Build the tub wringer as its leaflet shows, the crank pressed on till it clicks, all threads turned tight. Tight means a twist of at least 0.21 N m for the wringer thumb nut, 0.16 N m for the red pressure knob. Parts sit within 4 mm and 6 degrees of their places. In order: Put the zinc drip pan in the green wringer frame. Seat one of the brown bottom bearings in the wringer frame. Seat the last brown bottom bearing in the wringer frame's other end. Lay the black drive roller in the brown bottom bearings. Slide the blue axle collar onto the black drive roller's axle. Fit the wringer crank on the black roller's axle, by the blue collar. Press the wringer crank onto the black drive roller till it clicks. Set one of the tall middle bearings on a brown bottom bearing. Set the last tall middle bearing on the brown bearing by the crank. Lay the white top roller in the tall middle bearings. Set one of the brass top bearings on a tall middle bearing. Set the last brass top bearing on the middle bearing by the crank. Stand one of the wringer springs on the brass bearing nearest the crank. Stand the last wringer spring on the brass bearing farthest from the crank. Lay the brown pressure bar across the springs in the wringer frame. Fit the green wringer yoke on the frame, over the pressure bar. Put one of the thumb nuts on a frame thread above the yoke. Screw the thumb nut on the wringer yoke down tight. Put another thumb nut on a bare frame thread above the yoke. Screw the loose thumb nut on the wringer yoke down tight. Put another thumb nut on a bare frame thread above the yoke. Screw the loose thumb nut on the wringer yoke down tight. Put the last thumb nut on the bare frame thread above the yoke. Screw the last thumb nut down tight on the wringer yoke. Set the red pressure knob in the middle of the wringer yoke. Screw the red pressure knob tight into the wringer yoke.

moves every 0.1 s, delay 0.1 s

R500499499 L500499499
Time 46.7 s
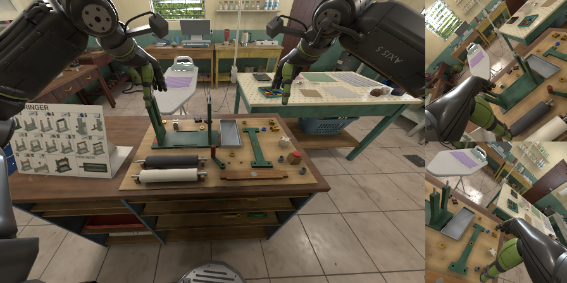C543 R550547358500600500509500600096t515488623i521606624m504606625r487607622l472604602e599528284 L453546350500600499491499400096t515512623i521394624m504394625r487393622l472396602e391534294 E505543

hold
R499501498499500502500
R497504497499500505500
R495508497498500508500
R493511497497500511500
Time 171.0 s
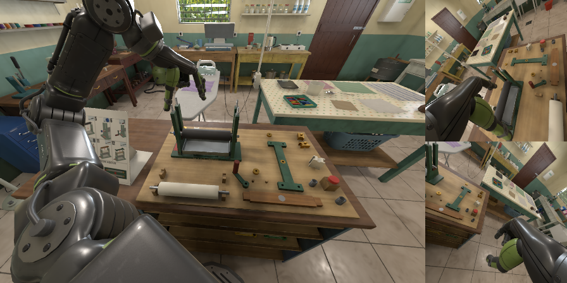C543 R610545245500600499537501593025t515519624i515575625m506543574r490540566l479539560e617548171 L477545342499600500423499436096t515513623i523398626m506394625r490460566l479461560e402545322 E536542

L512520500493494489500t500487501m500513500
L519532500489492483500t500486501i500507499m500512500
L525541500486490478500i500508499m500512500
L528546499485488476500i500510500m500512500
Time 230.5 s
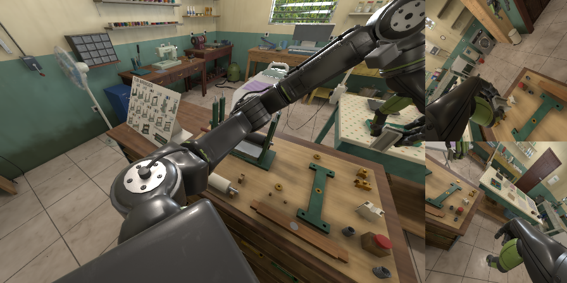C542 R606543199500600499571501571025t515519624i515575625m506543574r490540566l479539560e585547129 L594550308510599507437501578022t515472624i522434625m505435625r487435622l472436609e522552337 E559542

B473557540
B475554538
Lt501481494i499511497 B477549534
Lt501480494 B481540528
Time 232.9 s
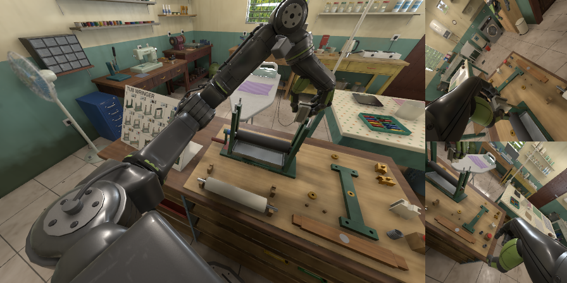C543 R609544248500600499534501594025t515519624i515575625m506543574r490540566l479539560e618548174 L552550342506599510411501545022t516472624i521434625m505435624r487436622l472436609e475552337 E534542

E425500
hold
hold
hold
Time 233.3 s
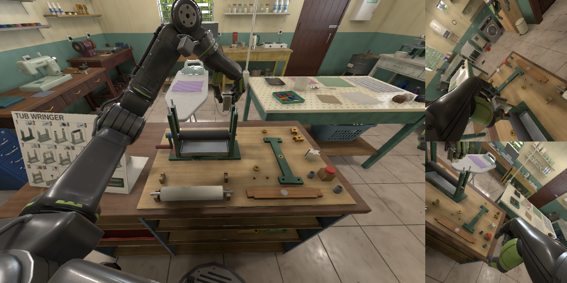C543 R593544288500600499497501600025t515519624i515575625m506543574r490540566l479539560e629548224 L505550354502599512400501508022t516472624i521434625m505435624r487436622l472436609e436552322 E512542

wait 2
Lt499481494r501504499
hold
L501496504500498500500
L506491513500495501500
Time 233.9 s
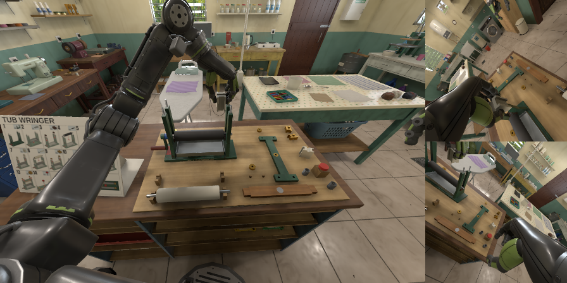C543 R592544290500600499495501600025t515519624i515575625m506543574r490540566l479539560e629548226 L503550354502599512400501506022t515472624i521434625m505435624r488436622l472436609e434552321 E511542

L513490524501494501500
L519495535501495501500
L519505536501498501500
L513515526501501501500
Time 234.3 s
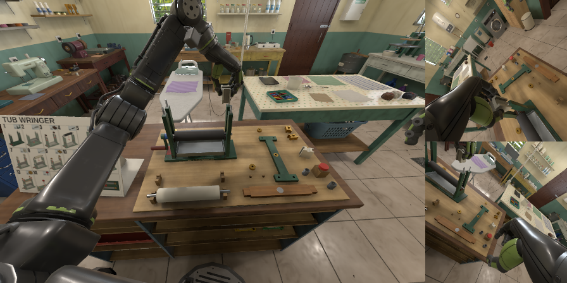C543 R592544290500600499495501600025t515519624i515575625m506543574r490540566l479539560e629548226 L508548365499599512400500499022t515472624i521434625m505435624r488436622l472436609e443545321 E511542

L506521515
L500522505501501500500
L498517500
hold
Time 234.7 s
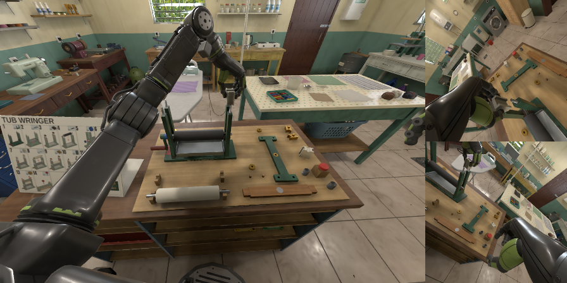C543 R592544290500600499495501600025t515519624i515575625m506543574r490540566l479539560e628548226 L512556372498599513400498500022t515472624i521434625m505435624r488436622l472436609e448545321 E511542

hold
hold
L499499498
L498500498
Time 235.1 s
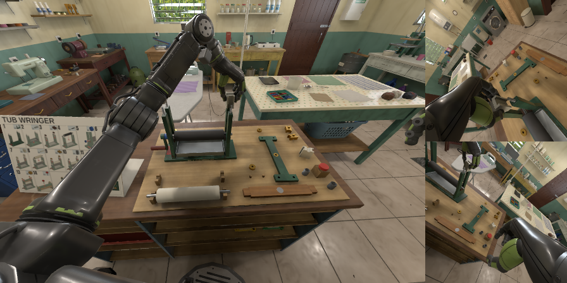C543 R592544290500600499495501600025t515519624i515575625m506543574r490540566l479539560e629548226 L512558373498599513400498500022t515472624i521434625m505435624r488436622l472436609e448547321 E511542

L498504498500501499500
L499508497501501498500
L499510497
L499509498
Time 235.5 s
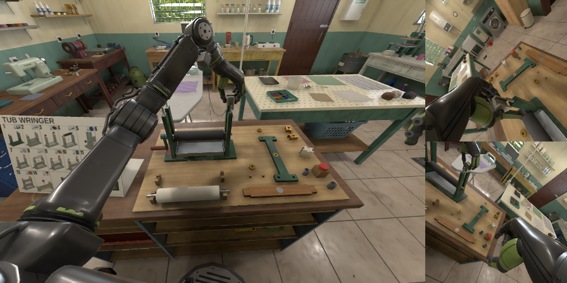C543 R592544290500600499495501600025t515519624i515575625m506543574r490540566l479539560e629548226 L512560372500599514400500501022t515472624i521434625m505435624r488436622l472436609e446550321 E511542

L499505498
hold
L498499499
hold
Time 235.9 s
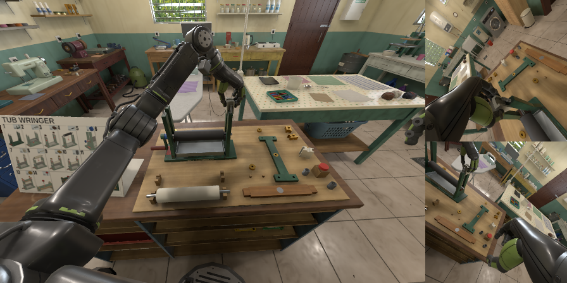C543 R592544290500600499495501600025t515519624i515575625m506543574r490540566l479539560e629548226 L512563372500599514400500501022t515472624i521434625m505435624r488436622l472436609e445552321 E511542

hold
hold
hold
L498498499
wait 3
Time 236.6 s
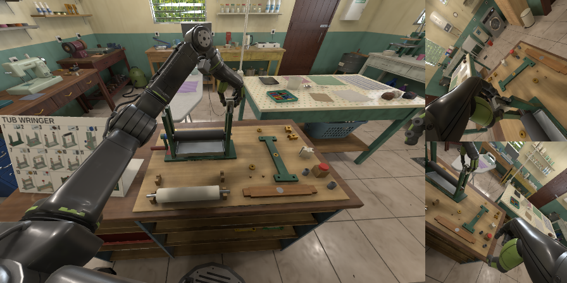C543 R592544290500600499495501600025t515519624i515575625m506543574r490540566l479539560e629548226 L512563372500599514400500501022t515472624i521434625m505435624r488436622l472436609e445552321 E511542

Lt499482495m499506498r500505498
hold
L498503499
L498512499i500509497m501505498r500503499
L498515498505500500500
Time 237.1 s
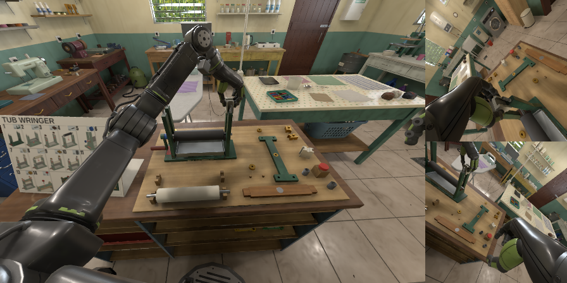C543 R592544290500600499495501600025t515519624i515575625m506543574r490540566l479539560e629548226 L512563372500599514400500501022t515472624i521435625m503435624r487437621l472436609e445553321 E511542

L498511497513500501500
L498505496519500501500t499483495i500509498m500504498
L498504495521500501500e479514498
L498504496522500501500t499482495m500505498
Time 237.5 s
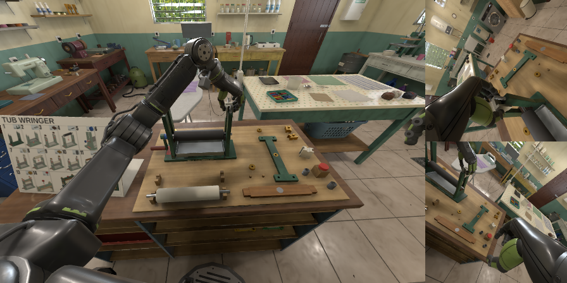C543 R592544290500600499495501600025t515519624i515575625m506543574r490540566l479539560e629548226 L512568371499595530400499501022t515472624i522434625m504435624r487436622l472436609e439560321 E511542

L498505496522500501500
L498505496522500501500
L499506497522500502500
L499506497522500502500
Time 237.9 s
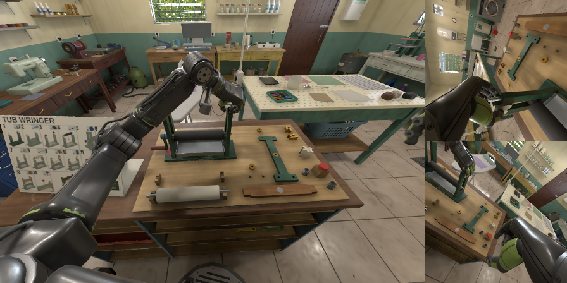C543 R592543291500600499495501600025t515519624i515575625m506543574r490540566l479539560e629548227 L512569371498581559400497501022t514472624i522434625m504435624r487436622l472436609e430566319 E511542

L499506497523500501500
L499506497523500501500t500484495
L500506497522500501500
L500511498519500501500
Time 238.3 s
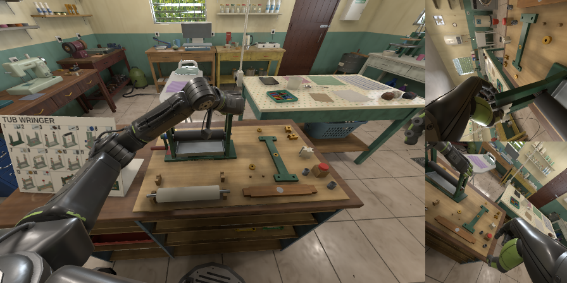C543 R592543291500600499495501600025t515519624i515575625m506543574r490540566l479539560e629548227 L512571371496557582400495499022t514472624i522434625m504434625r487437621l472436609e425573317 E511542

L499520498513501501500
L499527499508501501500t502484496i499508498
L499530499t503484496
L499529499
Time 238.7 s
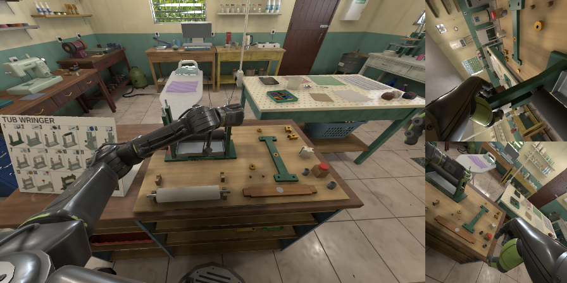C543 R592543291500600499495501600025t515519624i515575625m506543574r490540566l479539560e629548227 L513578371497539592400494499022t513472624i522434625m504434625r487439621l472436609e421581313 E511542

L499527499
L499523499
L499517499t502486496m500505498
L498509499t501493498i500504499m500503499
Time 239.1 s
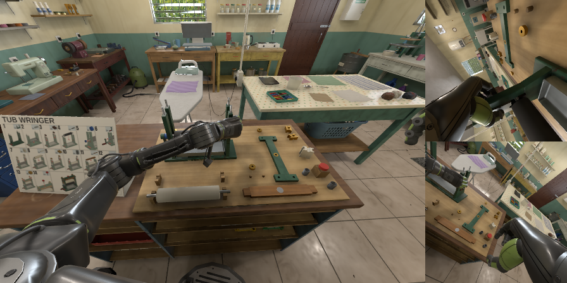C543 R592543291500600499495501600025t515519624i515575625m506543574r490540566l479539560e629548226 L513591371497538592400494499023t514472624i522434625m504434625r487439621l472436609e420588310 E511542

L498503499t499500500i500500501m500500501
L499500499t500502500i500498500m500498500r500498500l500498500
Lt500504500i500496500m500496500r500495500l500495500
Lt500506500i500494499m500493499r500490500l500490500
